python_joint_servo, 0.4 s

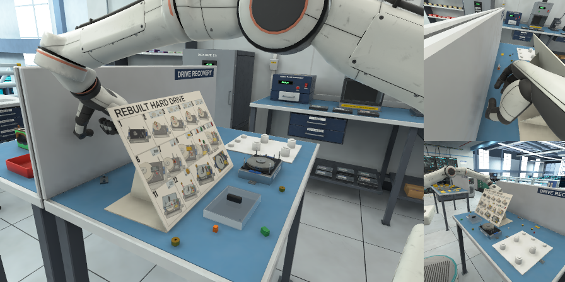R joints -21 60 45 -69 77 107, 906 157 144, 47 7 -88, 16 -99 0, 18, tips 24 39 155, 24 95 157, 9 62 105, -14 57 94, -30 55 85. Torso joints 590. Base. Camera 182 433 369, 66 -69 -31, -71 -70 4
arm.servo_j([-0.370, 1.054, 0.781, -1.208, 1.340, 1.873])
arm.gripper.move(0.018)
arm.move_thumb(0.024, 0.039, 0.155)
arm.move_index(0.024, 0.095, 0.157)
arm.move_middle(0.009, 0.062, 0.105)
arm.move_ring(-0.014, 0.057, 0.094)
arm.move_little(-0.030, 0.055, 0.085)
torso.move(0.590)
base.move(0.000, 0.000, 0.000)

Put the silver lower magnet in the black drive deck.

arm.servo_j([-0.377, 1.185, 0.793, -1.249, 1.267, 2.046])
arm.move_index(0.024, 0.094, 0.157)
arm.move_ring(-0.014, 0.057, 0.093)
arm.move_little(-0.030, 0.056, 0.085)
